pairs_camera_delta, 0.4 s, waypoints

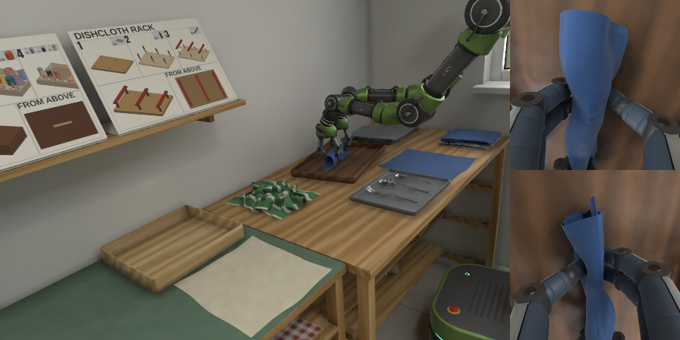R 403 -104 1823, 26 93 27, 83 -8 -55, 5, tips 0 -13 145, 12 9 146, -12 10 147. L 333 -60 1731, 26 93 26, -83 8 55, 15, tips 0 16 145, 12 -15 146, -12 -18 147. Base. Camera 635, -12 -93 -35

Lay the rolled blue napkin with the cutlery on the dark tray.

R: position x=-20 y=+13 z=+22 rotation rx=+0.1 ry=+0.0 rz=+0.2 grip=-5 thumb thumb_x=+0 thumb_y=+13 thumb_z=-6 index index_x=+0 index_y=-10 index_z=-4 middle middle_x=+0 middle_y=-11 middle_z=-5 | L: position x=-20 y=+13 z=+22 rotation rx=+0.1 ry=+0.0 rz=+0.0 grip=-15 thumb thumb_x=+0 thumb_y=-13 thumb_z=-5 index index_x=+0 index_y=+10 index_z=-3 middle middle_x=+0 middle_y=+12 middle_z=-4 | base forward=+0 left=+0 turn_left=+0.0
